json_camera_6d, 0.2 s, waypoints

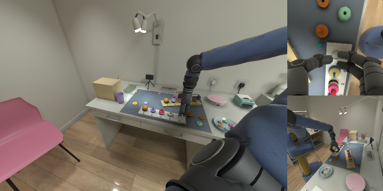R 279 125 699, 0 86 52, -29 50 -82, 9, tips 0 -17 159, 15 15 160, -15 15 160. Base. Head -37 31. Camera 534, 0 -86 -52
{"arm": {"position": [0.279, 0.125, 0.699], "rotation": [0.958, 0.147, -0.248, -0.288, 0.495, -0.819], "gripper": 0.009, "thumb": [0.000, -0.017, 0.159], "index": [0.015, 0.015, 0.160], "middle": [-0.015, 0.015, 0.160]}, "base": [0.000, 0.000, 0.000], "head": [-0.650, 0.540]}

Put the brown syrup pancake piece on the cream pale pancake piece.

{"arm": {"position": [0.309, 0.117, 0.695], "rotation": [0.979, 0.102, -0.177, -0.205, 0.505, -0.839], "gripper": 0.037, "thumb": [0.000, -0.032, 0.160], "index": [0.015, 0.030, 0.160], "middle": [-0.015, 0.031, 0.160]}, "base": [0.000, 0.000, 0.000], "head": [-0.647, 0.542]}
